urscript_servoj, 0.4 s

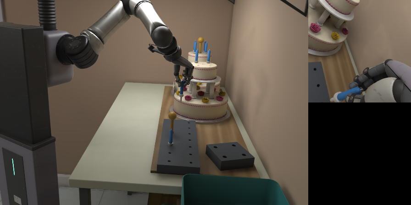R joints 132 11 -95 120 93 -75 -108, 217 -519 234, 0 0 -100, 86 -51 0, 5, tips 13 30 105, 20 49 105, 5 47 105, -8 35 48. Torso joints 774. Base. Camera -799 -1044 547, 80 51 -32, 54 -84 3
servoj([2.2972, 0.1889, -1.6548, 2.0987, 1.6303, -1.3059, -1.8801])
rq_move(240)
set_thumb([0.013, 0.030, 0.105])
set_index([0.020, 0.049, 0.105])
set_middle([0.005, 0.047, 0.105])
set_ring([-0.008, 0.035, 0.048])
set_torso([0.774])
set_base([0.000, 0.000, 0.0000])

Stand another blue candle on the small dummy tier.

servoj([2.2520, 0.0296, -1.5832, 1.8674, 1.5737, -1.3256, -1.5633])
rq_move(255)
set_thumb([0.013, 0.039, 0.102])
set_index([0.019, 0.046, 0.104])
set_middle([0.005, 0.042, 0.103])
set_ring([-0.008, 0.036, 0.047])
